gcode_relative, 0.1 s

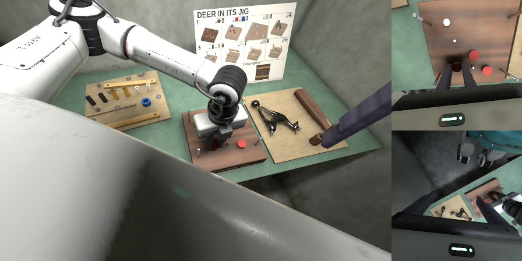R 323 -185 319, 0 0 -100, 0 100 0, 128. L 359 67 65, 0 0 -100, 66 -75 0, 29. Base. Head 25 59. Camera 131 29 535, 46 22 -86, 42 -91 0

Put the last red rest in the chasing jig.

T2 G91 G1 X0.0 Y0.0 Z0.0 A0.0 B0.0 C0.0 S44.0
